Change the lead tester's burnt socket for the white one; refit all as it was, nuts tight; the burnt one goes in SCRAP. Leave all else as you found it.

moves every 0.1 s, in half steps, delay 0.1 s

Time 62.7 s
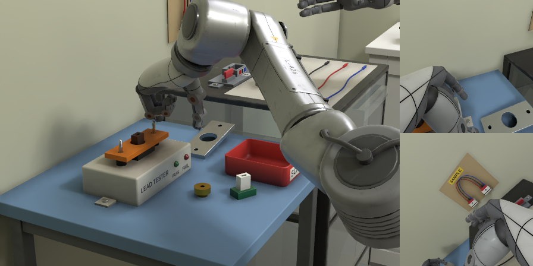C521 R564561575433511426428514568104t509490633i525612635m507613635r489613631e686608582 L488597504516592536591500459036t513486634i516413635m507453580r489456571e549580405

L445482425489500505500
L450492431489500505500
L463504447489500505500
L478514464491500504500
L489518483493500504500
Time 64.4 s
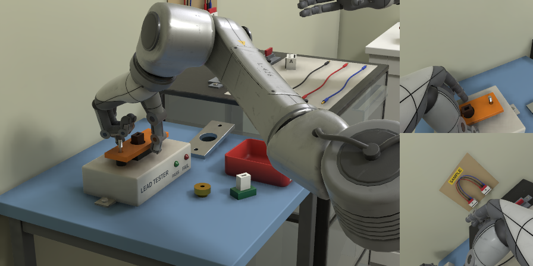C521 R564561575433511426428514568104t509490633i525612635m507613635r489613631e686608582 L478601490512596527591501458027t514480634i516421635m507453580r489457571e548577398

Lt502492500i500504500
Lt500501500
Lt500496498i501509498m500500498r500500498
Lt500489497i501515496m500500496r500500497
Lt501485497i502515496r500500497
Lt501483497i502515497m500500497r500500497
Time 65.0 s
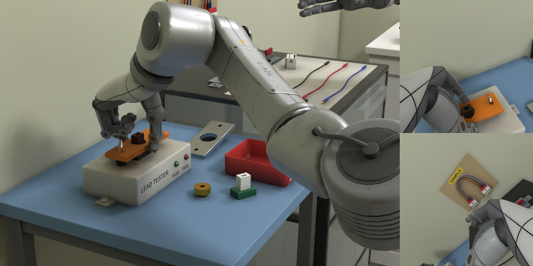C521 R564561575433511426428514568104t509490633i525612635m507613635r489613631e686608582 L478601490512596527591500458022t514477634i516426635m507453577r489457569e548577398

Lt501483497m500500497r500500497
L501486497t501483497m500500497r500500497
L501474497t501484497i502516496m500500497r500500497
L504466498t501484497m500500497r500499497
L504466498t501484497m500500497r500499497
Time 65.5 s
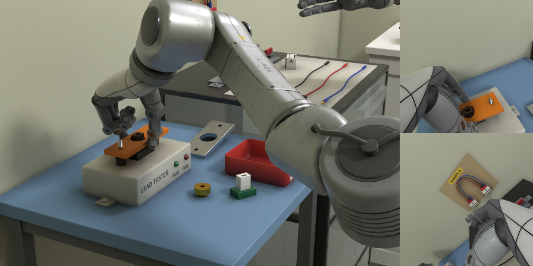C521 R564561575433511426428514568104t509490633i525612635m507613635r489613631e686608582 L478597490512596527591500458021t514476634i517426635m507453572r489456564e547575398

L502464499t501484497m500500497r500499497e492478502
L503466496502500499500t501484497m500499498r500499498
L511474486504500498500t501484496m500499498
L522486472507500496500t501484496r500498499
L536506451509500496500t501484496m500499499
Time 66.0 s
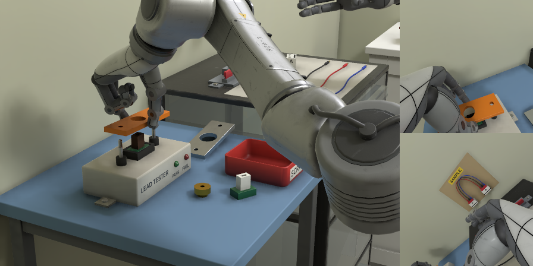C521 R564561575433511426428514568104t509490633i525612635m507613635r489613631e686608582 L479591489513595528591500458021t514476634i517426635m507452568r489455561e546573394

L549524436509500496500t501484497
L556540428508500494500t501484497
L556552428508502494500t501484497
L550562435508502494500t501484497
L543566443508500494500t501484496
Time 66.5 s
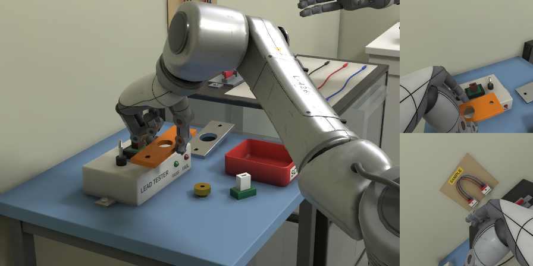C521 R564561575433511426428514568104t509490633i525612635m507613635r489613631e686608582 L492599473516592535591500458022t514476634i517426635m507451568r489453560e557585374

L530558461508500494500t501484496
L516548479t501484496
L507536492504502498500t501484497
L504524498t501484497
L502510499500500500500t501484497
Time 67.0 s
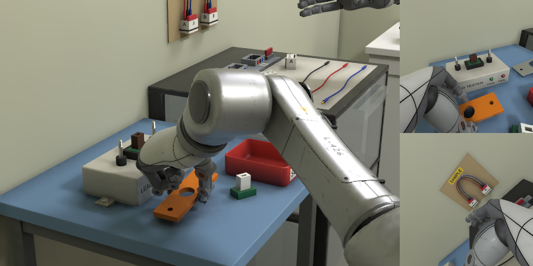C521 R564561575433511426428514568104t509490633i525612635m507613635r489613631e686608582 L497613466519589540590500457022t514476634i517426635m507451568r489453560e564591367

Lt501484497
Lt501484497
L502500499t501484497
Lt501484496
Lt501484496
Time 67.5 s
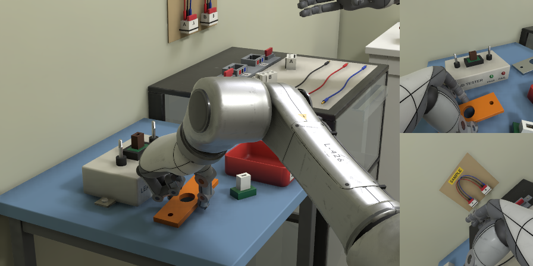C521 R564561575433511426428514568104t509490633i525612635m507613635r489613631e686608582 L497613466519590540591499458022t514476634i517425635m507451568r489453560e564592367

Lt501492498i501508498
Lt500500501i500501500
Lt500501500i500499500
hold
L501492497t500501500i500499500
L501480497t500501500i500499500
L502472499503494501500t499505500i500495500m500500501
L502472499504484503500t499505500i499493500m500501506r500502505
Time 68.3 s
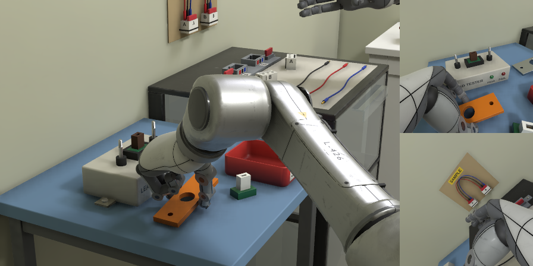C521 R564561575433511426428514568104t509490633i525612635m507613635r489613631e686608582 L497610466518589541591500459027t514480634i517422636m507451568r489453560e563591367

L503474501505474502500t499503500m500502508r500503507
L500470504508468503500m500502508r500503507
L498466510508464503500m500500506r500501506
L497466513508462503500m500500504e501518529
L496466515509462505500r500500503
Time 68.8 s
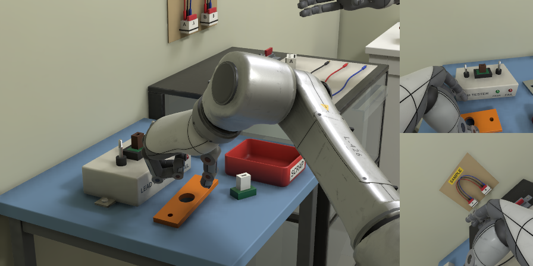C521 R564561575433511426428514568104t509490633i525612635m507613635r489613631e686608582 L496603468504587549599503487032t513483634i516416636m507453579r489456570e565596371

L494466519509462505500m500500502
L493468521509462505500
L491468522508462503500
L490472525508462503500
L490472525508462503500
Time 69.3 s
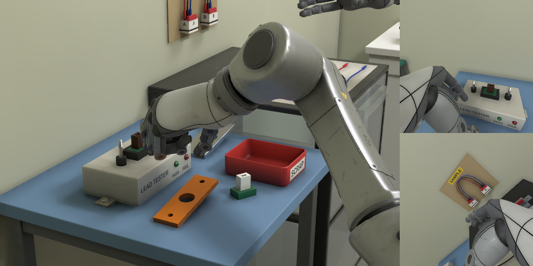C521 R564561575433511426428514568104t509490633i525612635m507613635r489613631e686608582 L493595473486583554598506518032t513483634i516416636m507453580r489457571e564600385

L491476527509462505500
L490478525509462505500
L490482525508462503500e491498567
L490484525508464503500
L492490524509462505500
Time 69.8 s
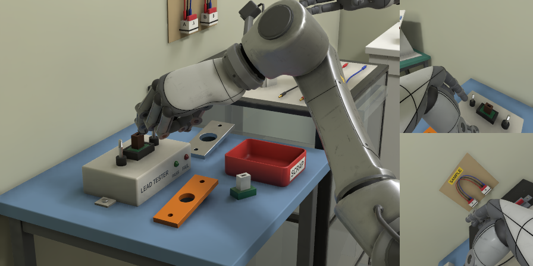C521 R564561575433511426428514568104t509490633i525612635m507613635r489613631e686608582 L489590480465578552586505550032t513483634i516416636m507453580r489457571e562601402

L493494521509462505500
L494498519508462503500
L493504517508462503500
L495510513508462503500e505494555
L498512510508466503500
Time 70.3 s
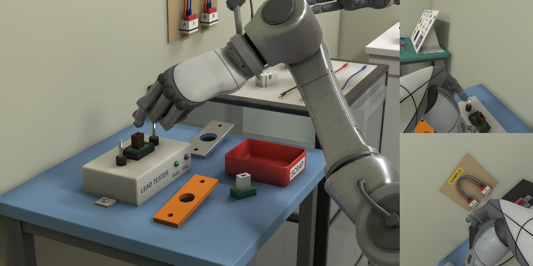C521 R564561575433511426428514568104t509490633i525612635m507613635r489613631e686608582 L486590485445573541562502579032t513483634i516416636m507453580r489457571e563600419

L500512504506472504500
L501512502504478503500
L503508501503488501500
hold
hold
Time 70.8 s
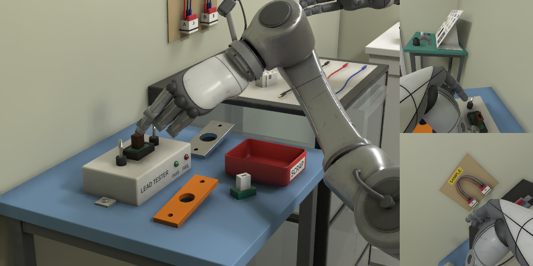C521 R564561575433511426428514568104t509490633i525612635m507613635r489613631e686608582 L485592486438571534548500588032t513483634i516416636m507453580r489457571e565600425

L501498497500500500500
hold
L497502499t501497500i500504500
L490510503t501493500i500507500
L483520506t502490500i500510500
L477528511t502489500i500511500
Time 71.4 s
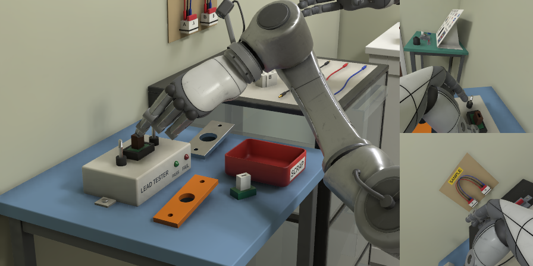C521 R564561575433511426428514568104t509490633i525612635m507613635r489613631e686608582 L483594487438571534548500588023t514477634i516423636m507453580r489457571e565600426

L477528511t502490500i501511500
L482520509t502490500i501511500
L490510503t501490500i500506500
Lt501495500i500502499
L499500498t500491496i502514495m500500499r500500499
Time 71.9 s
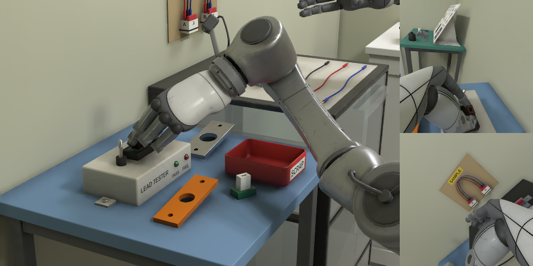C521 R564561575433511426428514568104t509490633i525612635m507613635r489613631e686608582 L479599490438571534548500588005t516465635i517434636m507453580r489457571e565600427

Lt503474488i506531486m500500497r500500497
Lt505460478i509543475m500500496
Lt505459477i509542474r500500497
Lt505457477i509543474m500500497r500500497
Lt505458477m500500497r500500497
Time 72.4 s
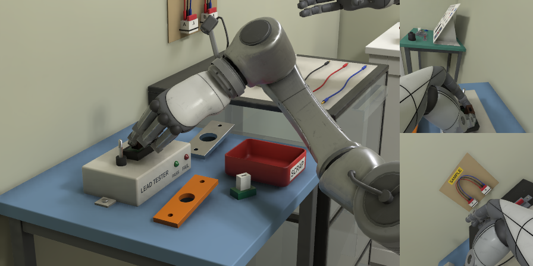C521 R564561575433511426428514568104t509490633i525612635m507613635r489613631e686608582 L479599490438571534548500588002t516463633i517436635m507453576r489457567e565600427

Lt505459477i509544473m500500497r500500497
Lt505459477m500500497r500499497
Lt505460478i509543474m500500497r500499497
Lt505460479m500500497r500499497
Lt505461479m500500497
L501494497t505461479i509542475m500500497r500499498
L503490496t505462480i509541476m500499497
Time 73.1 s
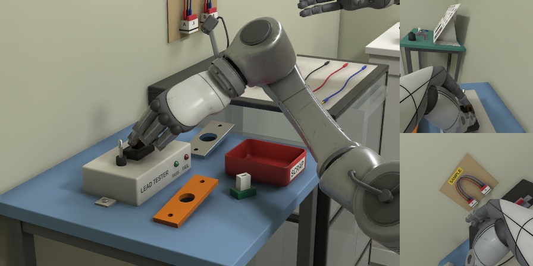C521 R564561575433511426428514568104t509490633i525612635m507613635r489613631e686608582 L479599490438571534548500588003t516463633i517436635m507453570r489455561e565600427

L503484496t505462480r500498499
L503478496t505462480e490488503
L504470498t504462481e488484504
L504472498t504463481i509540477
L499486498t504463481
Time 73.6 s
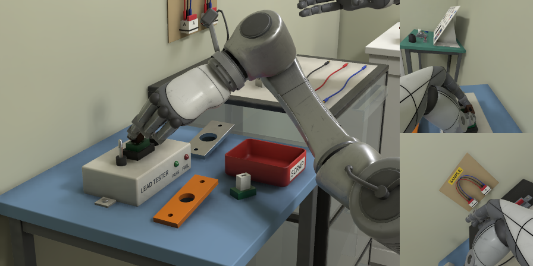C521 R565560575433511426428514568104t509490633i525612635m507613635r489613631e686608582 L479595490438571534548500588003t516463633i517436635m507452568r489453560e564598428

Lt504463481
Lt504463481
Lt504463481
Lt504463481
Lt504463481
Lt504463481
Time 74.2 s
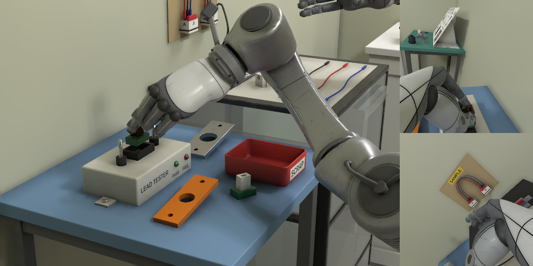C521 R564561575433511426428514568104t509490633i525612635m507613635r489613631e686608582 L479594490438571534548500588003t516463633i517436635m507452568r489453560e563597428

L503494496500504500500t504463481
L505488496500512500500t504463481
L509480496500522500500t504463481
L517478498500530500500t504463481
L526478498500534500500t504463481
L536480500500538500500t504463481e500514451
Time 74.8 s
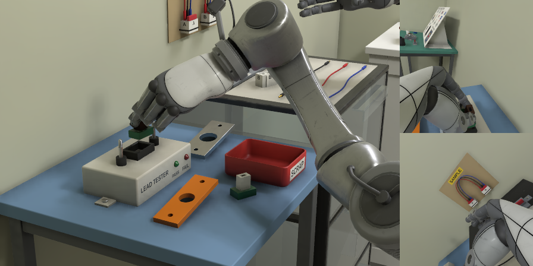C521 R564561575433511426428514568104t509490633i525612635m507613635r489613631e686608582 L483590490446571546565500576003t516463633i517436635m507452568r489453560e563600421

L546484502500538500500t504463481e502516450
L554488505502538499500t504463481e507518452
L561494506502538499500t503463481
L563498505500540500500t503463481
L565502506500540500500t503463481
